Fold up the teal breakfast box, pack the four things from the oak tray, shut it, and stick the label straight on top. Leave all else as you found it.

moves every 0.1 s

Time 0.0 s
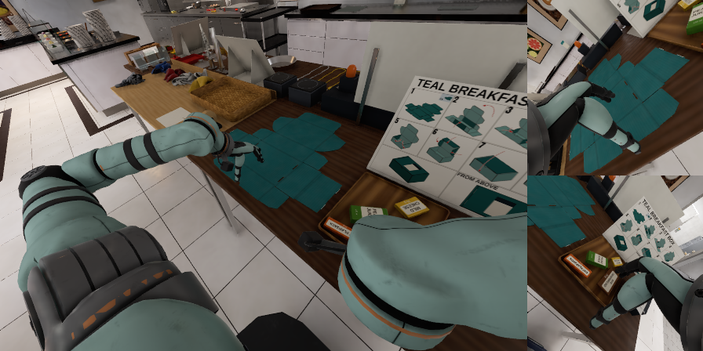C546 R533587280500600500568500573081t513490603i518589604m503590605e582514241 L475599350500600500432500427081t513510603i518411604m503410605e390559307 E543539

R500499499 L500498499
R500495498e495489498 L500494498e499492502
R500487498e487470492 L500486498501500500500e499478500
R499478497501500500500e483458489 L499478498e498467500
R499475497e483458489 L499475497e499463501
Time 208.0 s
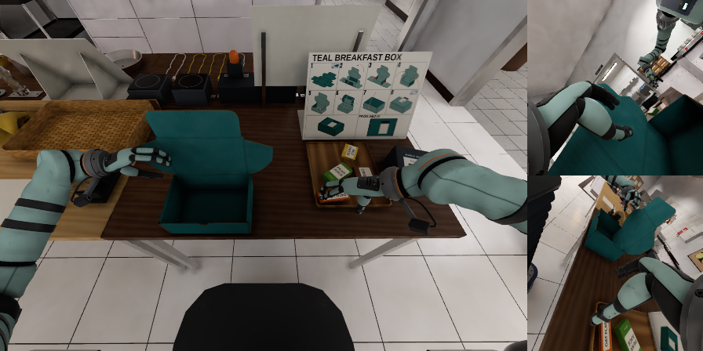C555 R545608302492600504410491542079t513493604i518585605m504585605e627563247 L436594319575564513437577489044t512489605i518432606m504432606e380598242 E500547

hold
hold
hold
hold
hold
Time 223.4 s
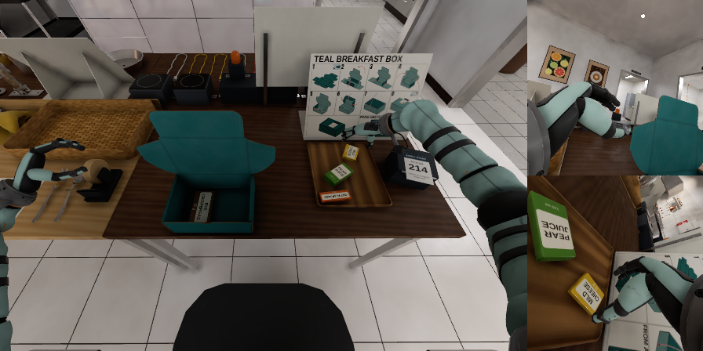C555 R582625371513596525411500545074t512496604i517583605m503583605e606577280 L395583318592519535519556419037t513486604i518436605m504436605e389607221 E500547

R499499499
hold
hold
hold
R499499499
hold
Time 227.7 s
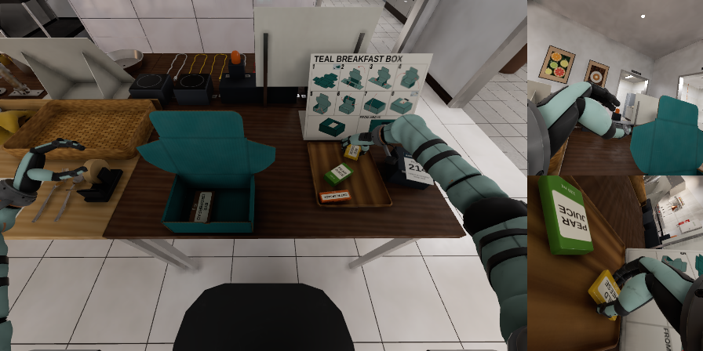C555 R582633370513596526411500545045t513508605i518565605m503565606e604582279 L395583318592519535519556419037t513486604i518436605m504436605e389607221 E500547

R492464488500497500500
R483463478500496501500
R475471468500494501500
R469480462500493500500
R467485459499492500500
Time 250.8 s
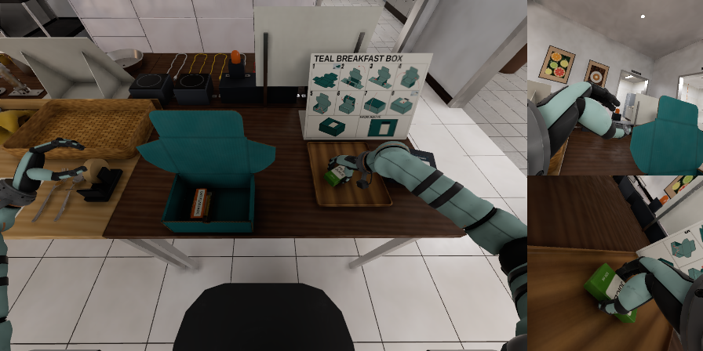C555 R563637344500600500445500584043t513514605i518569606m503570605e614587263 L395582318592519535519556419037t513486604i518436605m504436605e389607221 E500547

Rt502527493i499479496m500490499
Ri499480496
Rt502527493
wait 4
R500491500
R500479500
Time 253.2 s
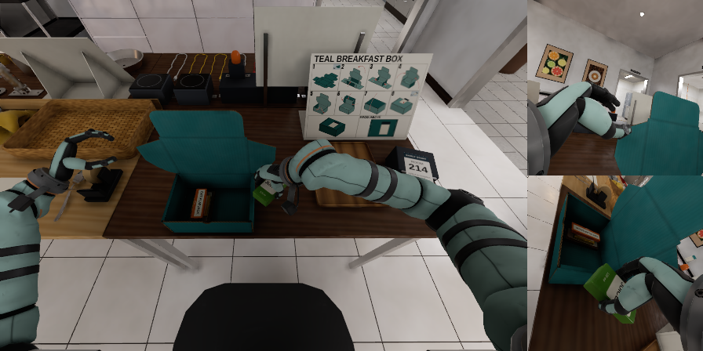C555 R500611314501600500424500565042t513514605i517568605m503569605e590587286 L409583326592519535519556419037t513486604i518436605m504436605e392610225 E500547

R449499494500498501500
R449500497
R450501498
R459512498
R473529499
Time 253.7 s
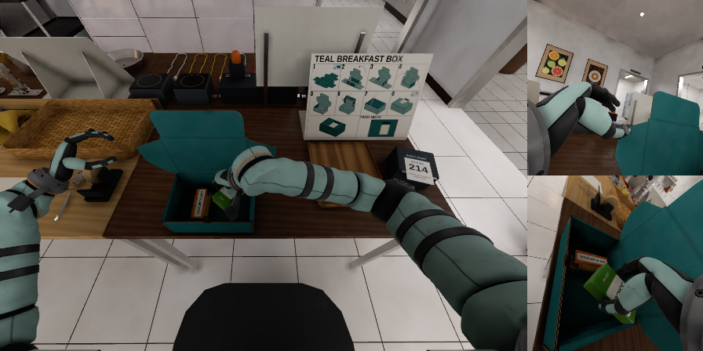C555 R474616312501600500423501564042t513513605i517568605m503569605e565589293 L409583325592519535519556419037t513486604i518436605m504436605e393610225 E500547

R487541499 L502498499
R497545499
R502540500
R503529500
R502520500
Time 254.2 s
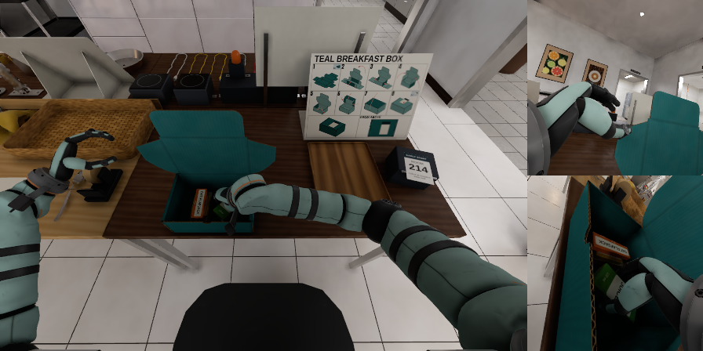C555 R472636313500600500423500564042t513513605i517568605m503569605e563598286 L409583326592519535519556419037t513486604i518436605m504436605e393610225 E500547

R502515499
R502509499
R502506499
hold
hold
hold
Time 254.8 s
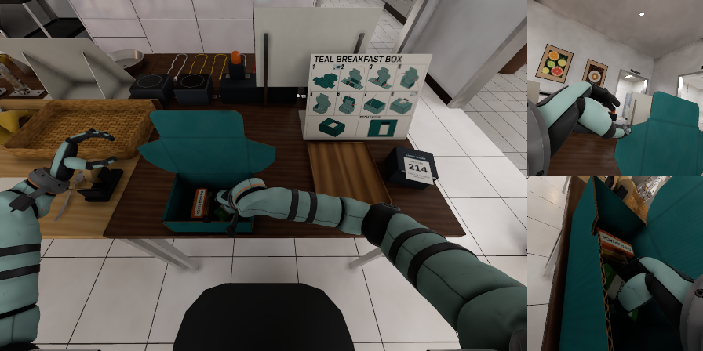C555 R472639313500600501423499564042t513513604i517568605m503568605e563600286 L409583326592519535519556419037t513486604i518436605m504436605e392610226 E500547

hold
L501498500
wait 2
L514498507499495501500
L528499514499490502500
L539499518498487503500
L545498518498486503500
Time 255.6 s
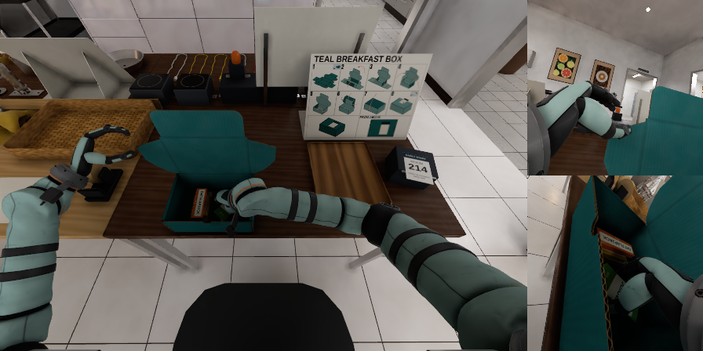C555 R472639313500600501423499564042t513513604i517568605m503568605e563600286 L419583332586523546528554421037t513486604i518436605m504436605e395612226 E500547

L545497511500491502500e503502504
L541497504501497501500e509506506
L532497501505500503500e509506507
L522496501510502506500e507505508
L512497501512504509500e508505508
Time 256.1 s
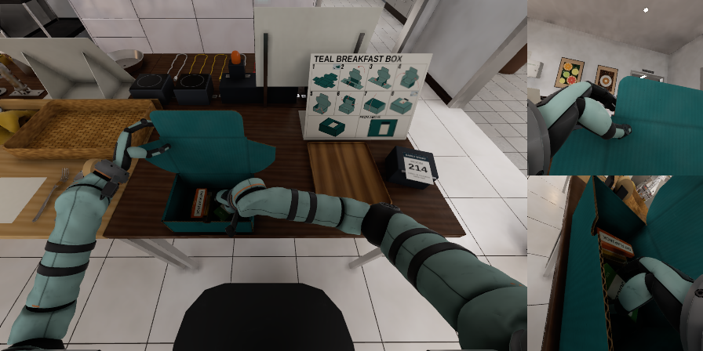C555 R471638313500600501423499564042t513513604i517568605m503568605e562600286 L438582335581524553530562427037t513486604i518436605m504436605e398614229 E500547

L505496501514505510500
L503495501516505510500
L503496500516505510500
L503496498515505510500
L503497497515504510500
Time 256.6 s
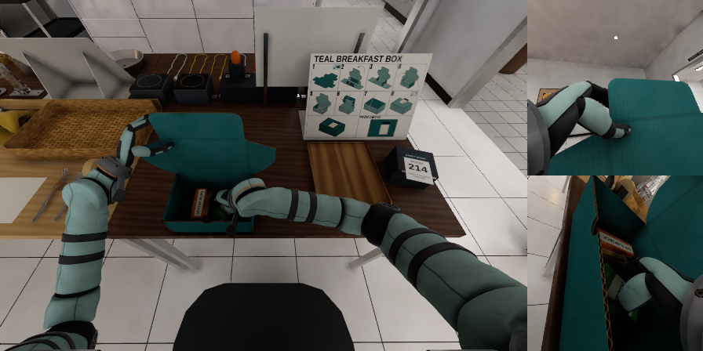C555 R471639313500600501423499564042t513513604i517568605m503568605e563600286 L440581335582524552510584446037t513486604i518436605m504436605e407618234 E500547

L503497497515504510500
L504497497515505510500t499499500
L505497498516505510500
L505498497516505511500t496497500
L505499497515504511500t494497500
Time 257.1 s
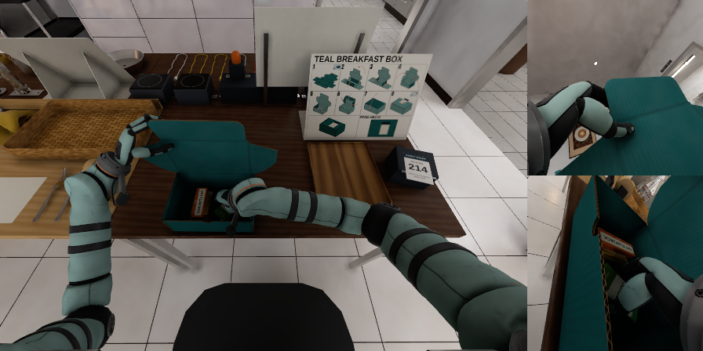C555 R472638313500600501423499564042t512513604i517568605m503568605e563600286 L441580334582523552490596473039t518487605i516435605m504436605e412619240 E500547

L505499497515504511500t492497500i502501500
L506499498516504512500t491497499
L506500498516504512500t489498499
R502507499 L506501498516504512500t488498499i503502500
L506501498517504512500t487498499
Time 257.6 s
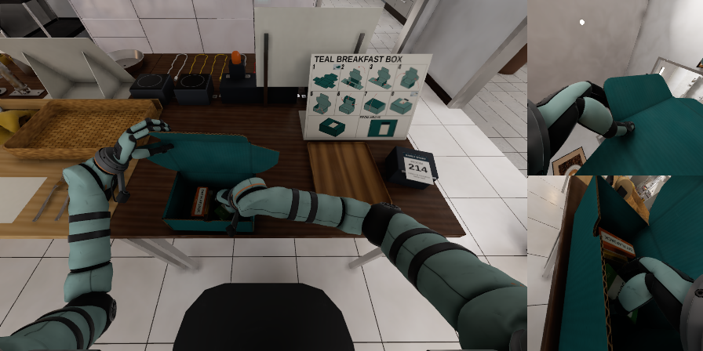C555 R472638313500600501423499564042t512513604i517567605m503568605e563600286 L442580332582523552472596502037t518485604i517435605m504436605e411618246 E500547

L506500498517504512500t486498499
L506500498516504512500t488496499
L505501497516504512500t490497499
L503501497516504511500
L502501497516504511500
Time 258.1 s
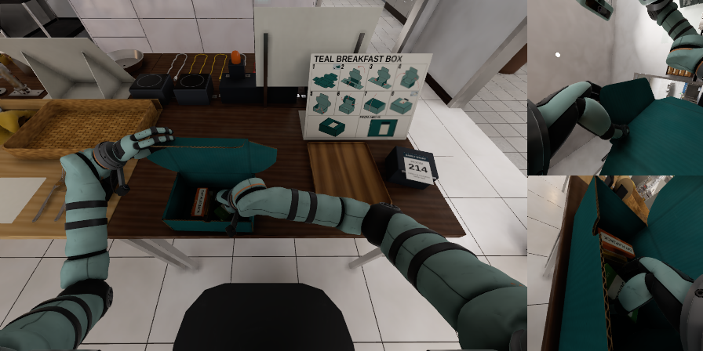C555 R472639313500600501424500564042t512513604i517568605m503568605e563600286 L443581330582524552455583532035t509484604i519436605m504436605e408615251 E500547

L503501497516504511500t496499500i500501501
L503502498516504511500t497500500
L502503498516504511500t498501500i499500501
L503503498515504511500t499502500
L503503498515505511500t499503500
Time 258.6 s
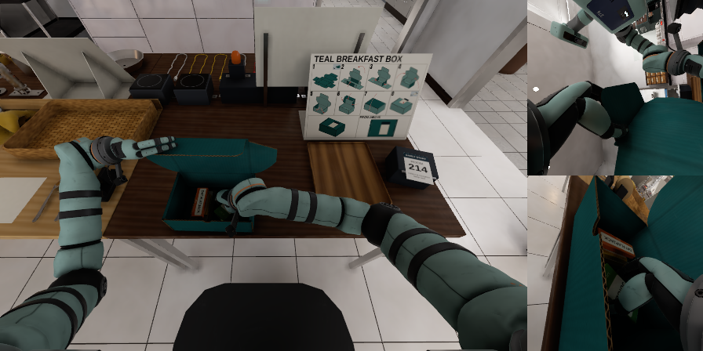C555 R472639313500600501423500564042t512513604i517568605m503568605e563600286 L444582329582523553445560558034t509483604i517436606m504436605e405612256 E500547

L503503498515505511500t500503500i501500499
L503504498515504511500
L502505498516504512500t499503500
L502506499515505512500t499503500i502499500
L502505499515505511500
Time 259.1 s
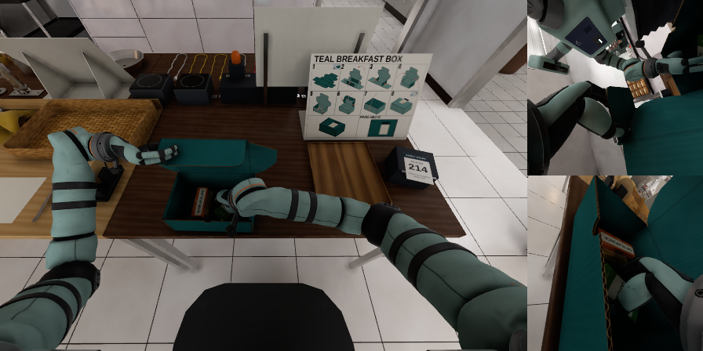C555 R472639313500600501424500564042t512513604i517568605m503568605e563600286 L444584327582523553442530576036t513485604i517436605m504436605e402609259 E500547

L501505499515505511500t497503500
L501505499514504511500i503500500
L501505499512504510500t495502500
L501504500510503509500t494502500
L502504500510502509500t496499500i501502500m500501500
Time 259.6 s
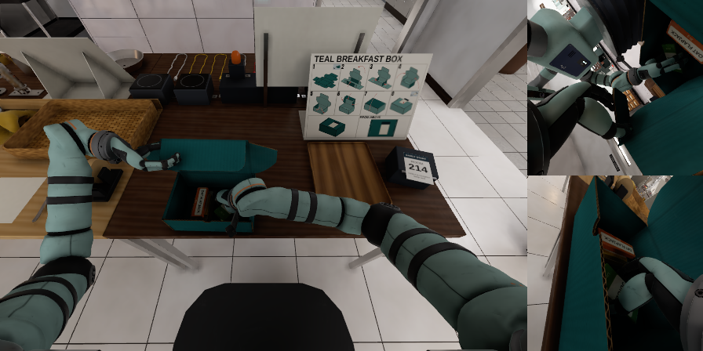C555 R472639313500600501423500564042t512513604i517568605m503568605e563600285 L444587327582522552446501584038t515485604i517434605m504436605e401607260 E500547

L502504500510503509500t498494500i501505500m500502500
L501504500510503509500t498490499i501508499m500504499
L501504500509502508500
L502503500507501507500
L502502500504500505500t496497500i501507499m500499500
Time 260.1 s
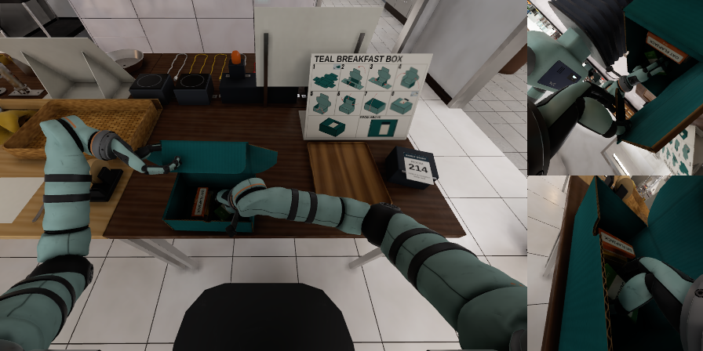C555 R472639313500600501424500564042t512513604i517568605m503568605e563600285 L443589327582522552451482585031t517481603i516434605m504440604e400606261 E500547

Lt496500500i501505499
Lt496502501i502504500m500498501
Lt496503501i502503500
L503500501m500499500
L503499501497498501500t496504501i501502500m500499500
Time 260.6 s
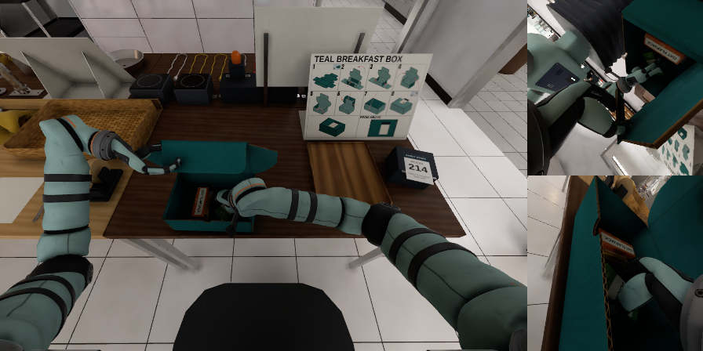C555 R472639313500600501424500564042t512513604i517568605m503568605e563600286 L443589327582523552451481585033t517481604i516434605m504438605e400606261 E500547

L504497501492497498500t495505501i501501500m500498500e504501502
L505495501489496495500t495505501i501500500m500497500
L505494501487495494500t495504500
L504494501485494493500t494503500
L504494501485494492500t493502500i502501500
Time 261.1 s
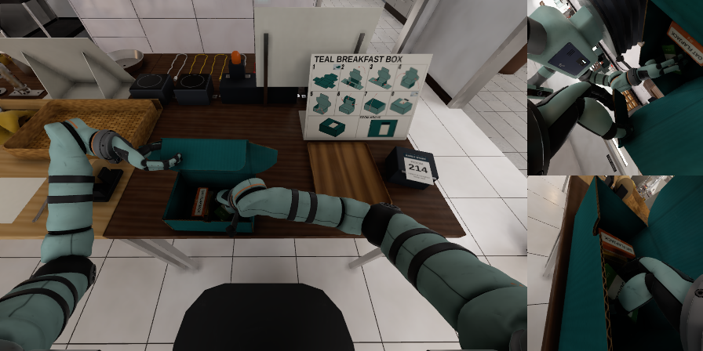C555 R472639313500600501424500564042t512513604i517568605m503568605e563600285 L444587327582525552445507583041t516488604i516434605m504435605e401607261 E500547

L504494501485495492500
L503494502485495492500i502500500
L502495502485494491500t498493500i501503500m500501500
L502495501485494491500t500488499i500506500m500503500
L501495501485495491500t501485498i500508499m500504499
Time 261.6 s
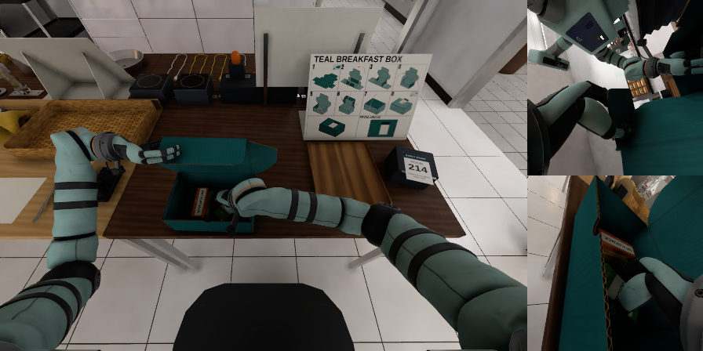C555 R472639313500600501424500564042t512513604i517568605m503568605e563600285 L445584328581525553442539571035t513483604i517436605m504436605e403609259 E500547

L498495501485495492500t501491499i500506500
L491495500485495492500i500505500m500503500
L484495499485495493500t499500500e497502492
L481496498485495494500t499505501i500499500m500498501
L480496498484494493500t499510501i501494500m500495501
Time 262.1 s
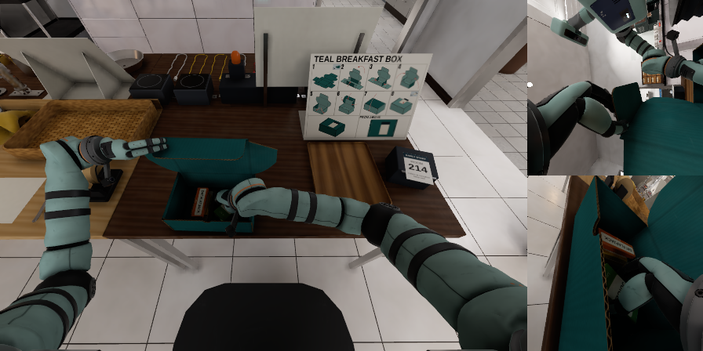C555 R472639313500600501423500564042t513513604i517568605m503568605e563600285 L438582328580530552443565550028t513479604i517439605m504438605e401610254 E500547

L478496500484494494500i501493500
L477496501484494495500i501494500
L476496502484494495500i500499500
L476496503485494496500
L475496503485493496500
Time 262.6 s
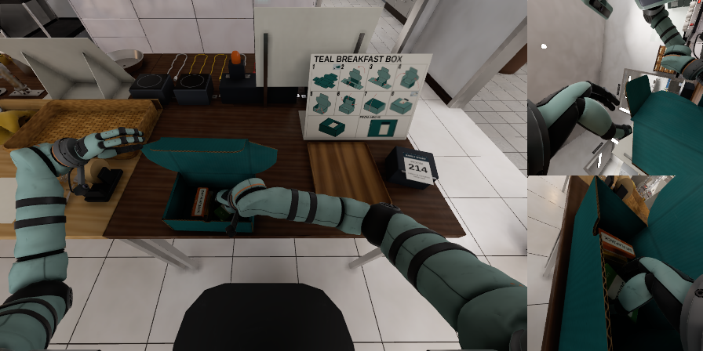C555 R472639313500600501423500564042t513513604i517568605m503568605e563600285 L424581329577538551446581521040t513487604i518434605m504434606e394607249 E500547

L475497503484493496500i500501500
L477501505484496499500
L479507507484499501500
L481513509485502504500e490486512
L483518511485505507500e492484519
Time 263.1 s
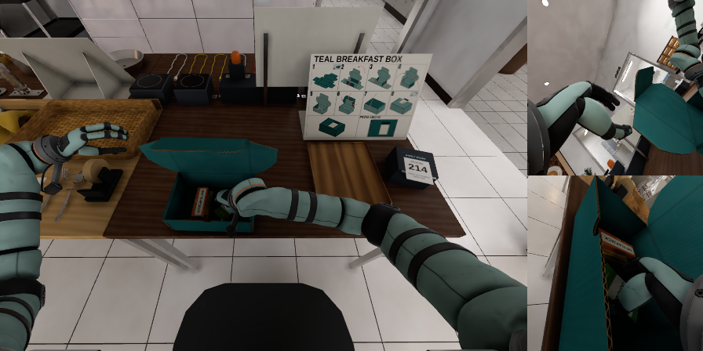C555 R472639313500600501423500564042t513513604i517568605m503568605e563600286 L412586333575553539444583495040t513487604i518434605m504434606e387601250 E500547

L484520511485506508500e492481522
L485518510486505508500e496483523
L488515508488504507500e499486520
L491510505491503505500e500489516
L496504502
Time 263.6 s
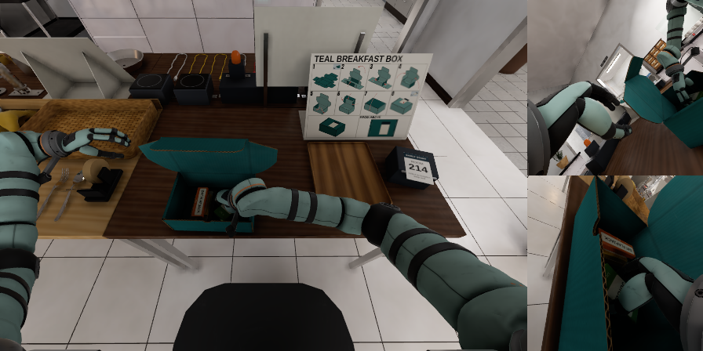C555 R472639313500600501423500564042t513513604i517568605m503568605e563600285 L405595337571568519435574483040t513487604i518434605m504434606e385592260 E500547

L499500501499500502500
hold
hold
L508508508500504502500t500497500i500503500m500503500
L517517515499507503500t500495500i500505500m500506500
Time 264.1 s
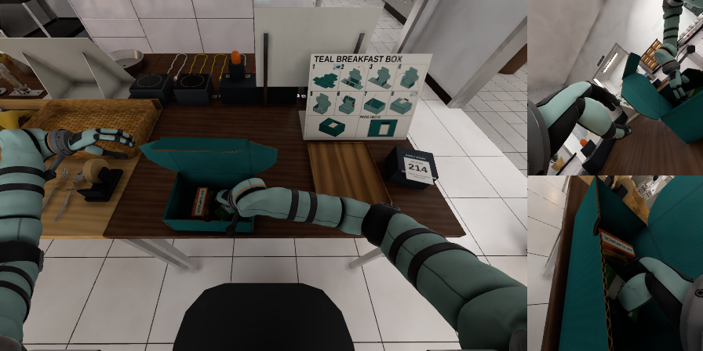C555 R472639313500600501423500564042t512513604i517568605m503568605e563600286 L407598339570570516432572485038t513486604i518436605m504436606e386591264 E500547

L529516513498507503500
L537510504499506503500t500496500i500505500m500504500
L526504484500501501500t500497500i500502500
L512501466501496499500t501491498i500506499m500503499
L511501459502493495500t500499500i500501500m500501500
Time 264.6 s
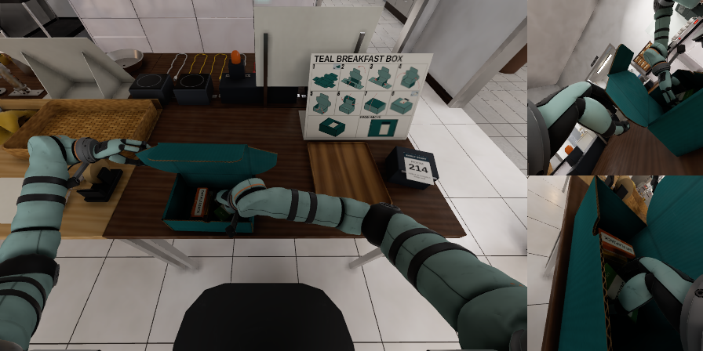C555 R472639313500600501423500564042t513513604i517568605m503568605e563600285 L419603332569571515430570486023t513478604i518443605m504442605e390598259 E500547

L516501463502492492500
L522501471502491490500i500497501e522532460
L526501479503490489500i500496501
L527501487503488490500i501494501
L527501492503487491500i501494501
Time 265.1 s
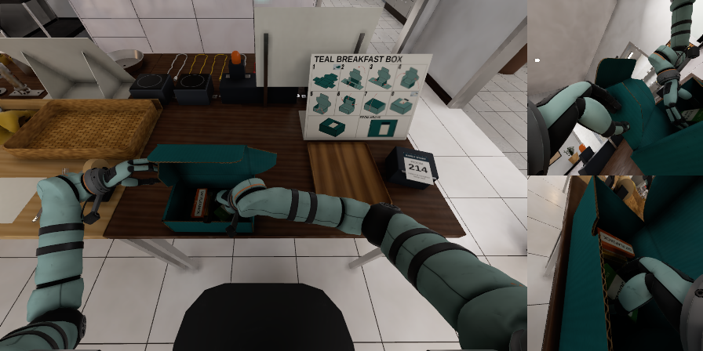C555 R472639313500600501423500564042t512513604i517568605m503568605e563600286 L432604321575557533447582477026t513480604i517443605m504441606e401615238 E500547

L526500497504487492500i501494501
L525500502504487493500
L523500507503488495500
L520500512502489497500
L516500515501490498500i500499500m500499500e522505501
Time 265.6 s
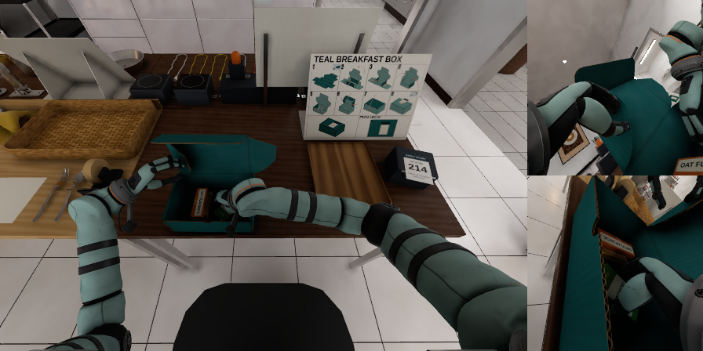C555 R471639313500600501423500564042t512513604i517568605m503568605e563600286 L443604326570548553462588472027t513480604i518438606m504443605e421623232 E500547

L514499516501492499500i500502500m499498500e517504504
L512499515500493500500i500503499e518503506
L510499513500494500500i500503500m499497501
L500498500500500500500m500497501
L489499485500507501500m500496501
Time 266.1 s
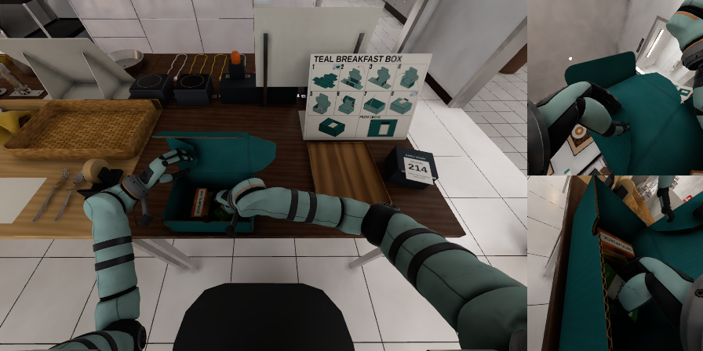C555 R471639313500600501423500564042t513513604i517568605m503568605e562600286 L446604329567547557464588469027t513480604i518441606m503441605e427624234 E500547

L481499478499512502500
L477499478498514502500
L476498486498514503500
L477497494497514505500
L477497499496514507500m500501500
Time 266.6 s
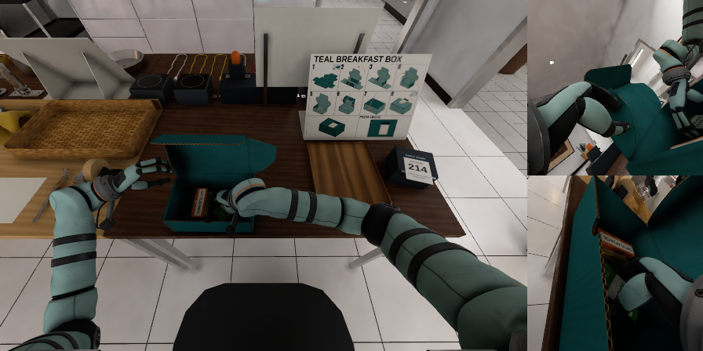C555 R471639313500600501423500564042t513513604i517568605m503568605e563600286 L434604322576554537451584477028t513480604i518441606m503439605e408619234 E500547

L477497502496513507500
L477497506497511508500m500502500
L476496508497510509500
L473492496497504508500
L471489481498498505500
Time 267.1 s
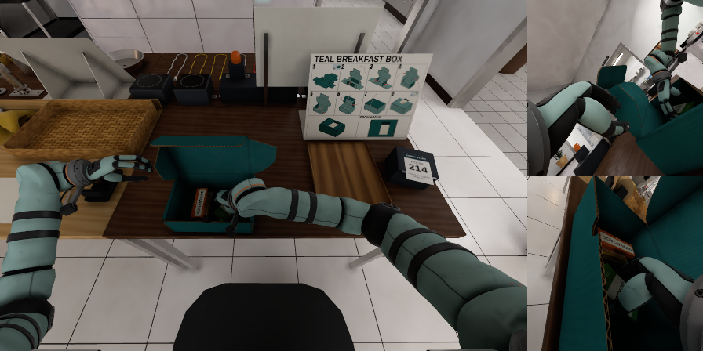C555 R472639313500600500423500564042t513513604i517568605m503568605e563600285 L420602321572566522437575480027t513480604i518441606m503441605e390606242 E500547

L476490475500496502500
L483492478500496501500
L492495488
hold
L501499500
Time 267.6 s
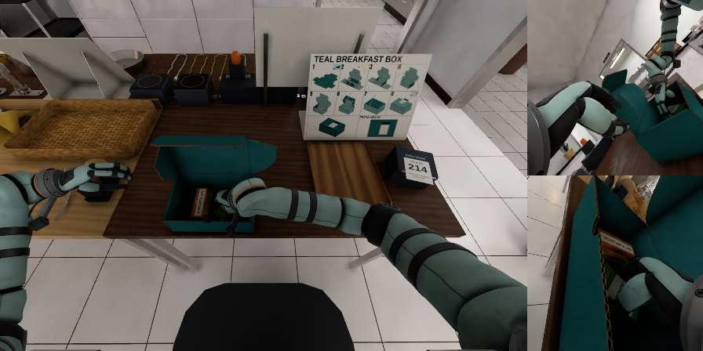C555 R472639313500600501423500564042t512513604i517568605m503568605e563600286 L413599314570567525437574477027t513480604i518441606m503441605e386604233 E500547

hold
Rt502521495i500486498m500494499 Lt500497500i500504500m500503500
R502502500t500507499i500495500m500498500 Lt500492500i500507500m500505500
R502500500t500499500i500501500m500501500 Lt500495500m500505500
Rt500499500i500501500m500501500 Lt500496500i500507500m500505500
R502500499t500499500i500502500m500502500 Lt500496500m500505500
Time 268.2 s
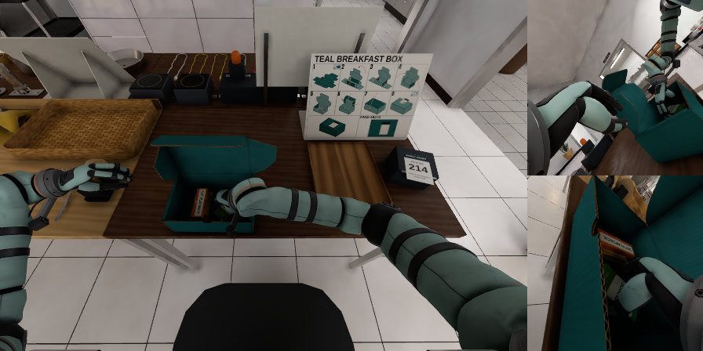C555 R472639313500600500423500564046t512511604i517569605m503569605e563600285 L413600314570567525437574477015t513475604i518448606m503446605e387604233 E500547

R502499499t500498500i500502500m500503500 Lt500496500m500504500
R502497499t500493500i500506500m500506500 L502499498t500498499i500503499m500501499
R501487498t500491500i500507500m500509500 L507503496499498504500t500492498i499505498m500503499
R501474496t500494500i500505500m500505500 L513507494497497508500t500499500i500499500m500501500e505506492
R503461492i500501500m500501500 L520510492495496511500i500498500e507507489
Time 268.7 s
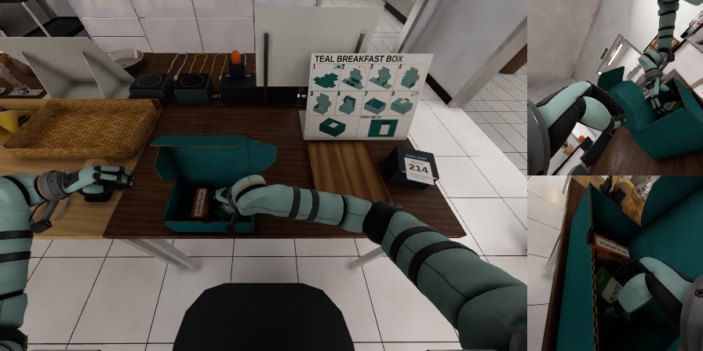C555 R472633312500600500423500564061t512503604i517576605m503577605e563598286 L416601312565572525433570474003t513468603i517454605m503451605e388605230 E500547

R505454488m500498500 L526513491494494514500
R510454485501499501500 L533513493493491513500
R517459484502497504500t500501500 L538511496493488511500
R525473490504494508500 L541508498494486510500e517513492
R530487497506492511500 L543507500495485509500e521515497
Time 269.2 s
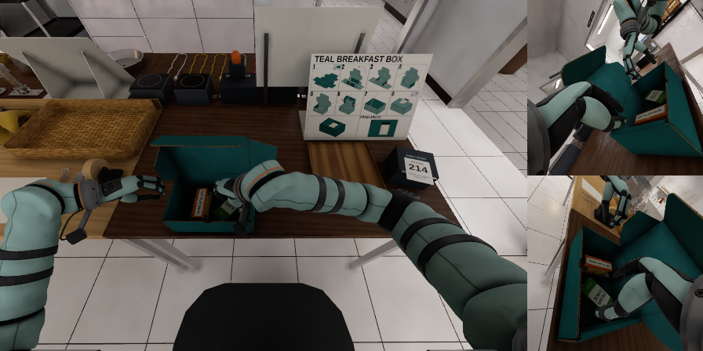C555 R479612306493600504421492560060t512503604i517576605m503576605e572593289 L433609310542587525427549453007t513470604i518451605m503451605e394611224 E500547

R532493500507491512500 L544509501495485508500e523516501
R532495500507490513500 L541513502495486507500e526516504
R532495500507490513500 L528525506497491505500e529516501
R532495501507491513500 L515535509499496502500e528514496
R531496502507491513500 L506531507e521509495
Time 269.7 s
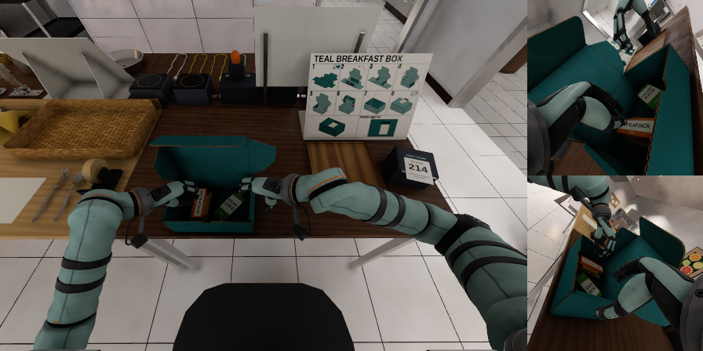C555 R495609306468594514417465543060t512504604i517576605m503575605e597594275 L449621313527593526433538436007t513470604i518451605m503451605e407619223 E500547

R531496503507491513500 L502522503
R529495507507492514500 L500515501
R526495511507493515500 L500510499
R522496516505496514500e523465498 L500506499
R519497519504499512500e507506484 L500504500t499506502
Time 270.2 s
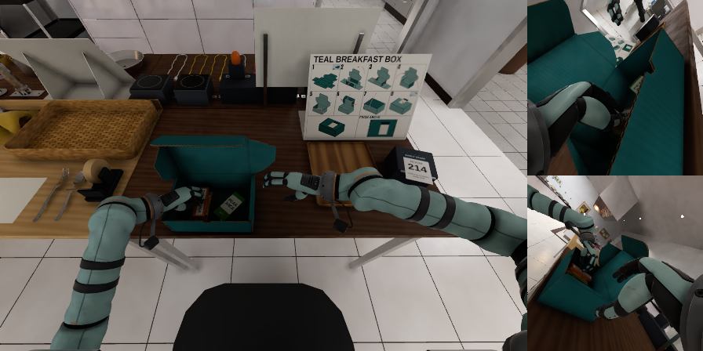C555 R508606312444580519424440526059t512504604i517576605m503575605e616580267 L450629315527593526433538436001t513464602i518451605m503451605e411620222 E500547

R517497519504499511500e495537471 Lt499509503
R519496518504497514500 Lt499511503
R520494519505497515500 Lt499513504
R518495516505498513500 Lt499515504
R513497512503498510500 Lt499516504
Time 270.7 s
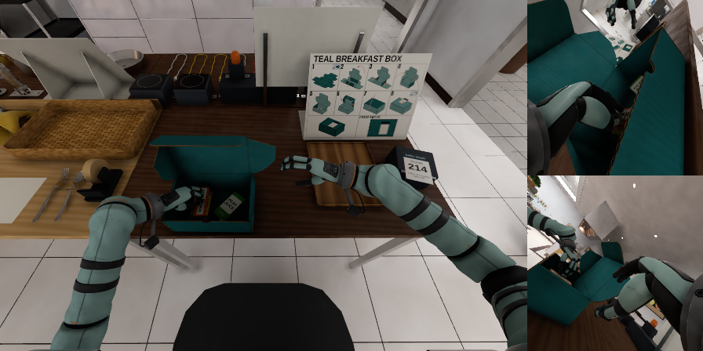C555 R518604322425563522440422517059t512504604i517576605m503575605e609600253 L450629314527593526434538436000t513463602i518451605m503451605e411620222 E500547

R506498507502499506500 Lt499517504
R501499502 Lt499518504
Lt498520504
Lt498521504
Lt498522504
Lt498523504
R498499499 Lt498524504
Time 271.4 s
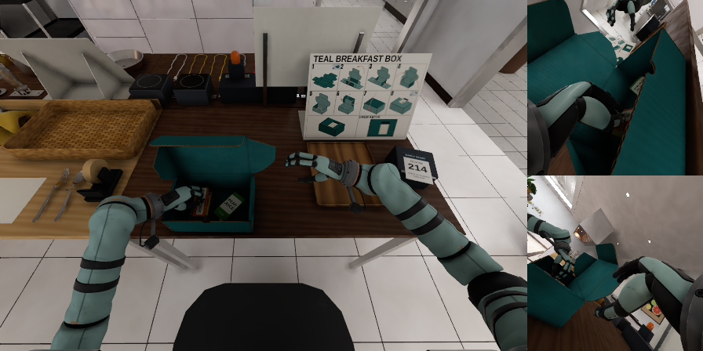C555 R520603323422558522444419516059t512504604i517576605m503575605e606603252 L450628315527593526434538436002t513465603i518451605m503451605e411620222 E500547

R496499500 Lt498525504
Lt498525504
R498499499 Lt499526504
Lt499526503
R499499500 Lt499526503
